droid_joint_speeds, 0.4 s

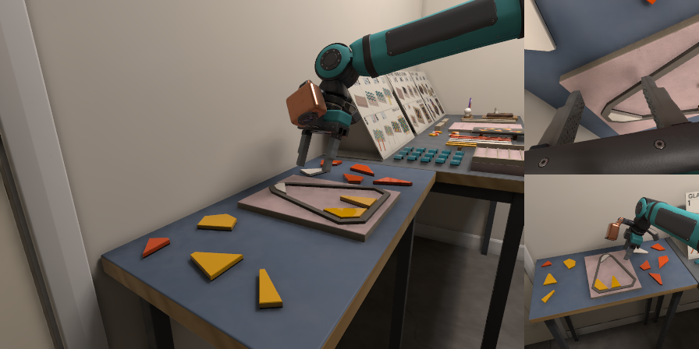R joints -22 8 94 22 71 -77, 685 340 53, -2 37 -93, -100 -5 1, 66. Camera 229 828 229, 77 -57 -29, -61 -79 -4

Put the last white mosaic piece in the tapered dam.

[0.16, 0.12, -0.14, 0.02, 0.01, -0.02, 0.40]
